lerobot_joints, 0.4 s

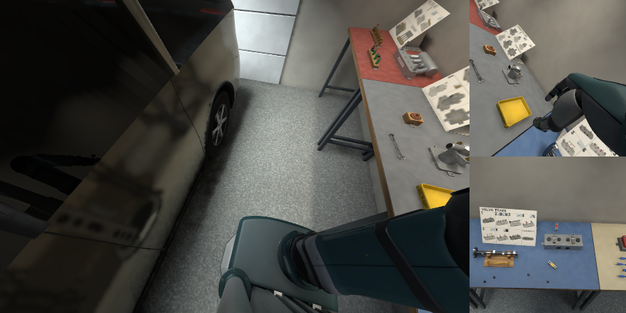R joints 61 -4 118 11 0, 328 -451 295, 16 -27 -95, 46 -83 32, 28, tips 15 17 124, 15 75 125, 6 44 74. Torso joints 602. Base. Camera 7 191 680, 52 14 -84, 26 -97 0
{"j1.pos": 60.9, "j2.pos": -4.2, "j3.pos": 118.1, "j4.pos": 10.6, "j5.pos": 0.4, "grip.pos": 29, "thumb_x.pos": 15.5, "thumb_y.pos": 17.0, "thumb_z.pos": 124.3, "index_x.pos": 15.4, "index_y.pos": 75.4, "index_z.pos": 125.3, "middle_x.pos": 6.1, "middle_y.pos": 43.7, "middle_z.pos": 74.2, "t1.pos": 601.8, "forward.pos": 0.0, "left.pos": 0.0, "turn_left.pos": 0.0}

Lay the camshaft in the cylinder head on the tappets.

{"j1.pos": 71.4, "j2.pos": 0.9, "j3.pos": 119.6, "j4.pos": 3.3, "j5.pos": -0.1, "grip.pos": 30, "thumb_x.pos": 15.4, "thumb_y.pos": 15.6, "thumb_z.pos": 124.6, "index_x.pos": 15.4, "index_y.pos": 77.1, "index_z.pos": 125.5, "middle_x.pos": 6.1, "middle_y.pos": 43.7, "middle_z.pos": 74.6, "t1.pos": 601.8, "forward.pos": 0.2, "left.pos": 0.0, "turn_left.pos": 0.0}
